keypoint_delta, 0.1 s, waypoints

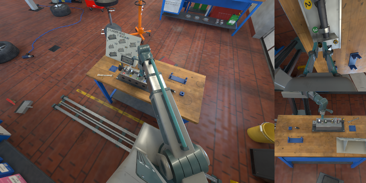R 42 615 534, 0 100 0, 60 0 80, 12. Base. Head 27 60. Camera 777, 0 87 50, 100 0 0

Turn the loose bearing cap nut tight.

R500500500500499507500499491 B500500500 E496500
